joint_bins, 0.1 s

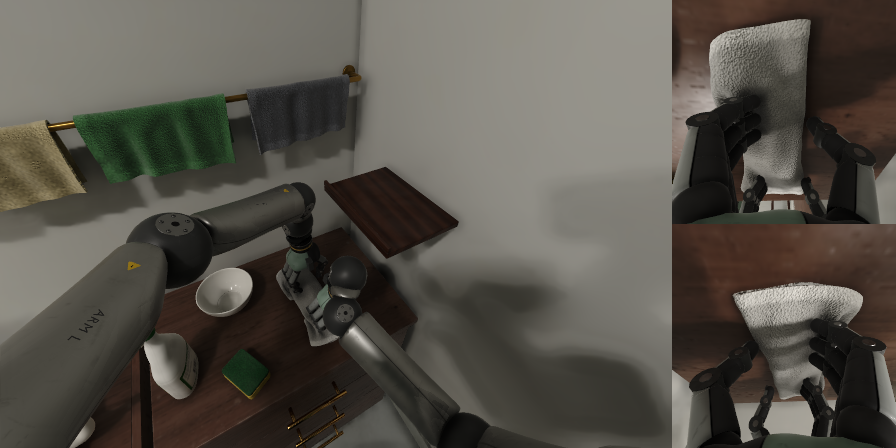R joints 15 2 -37 101 52 -100 -130, 526 -54 36, 23 13 -96, -44 90 1, 59, tips 0 -39 145, 23 38 146, 0 37 146, -23 37 146. L joints 84 -6 -115 40 -66 14 -108, 645 2 37, 3 -4 -100, 35 -93 5, 53, tips 0 36 145, 23 -35 147, 0 -35 146, -23 -35 146. Torso joints 773. Base. Head -8 42. Camera 138 -12 706, 73 -10 -67, -14 -99 0

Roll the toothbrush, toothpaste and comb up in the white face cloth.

128 128 128 128 128 128 128 121 128 128 128 128 128 128 128 128 128 128 128 128 128 128 128 128 128 128 128 109 128 128 128 128 128 128 128 128 128 128 128 128 128 128 128 128 128 128
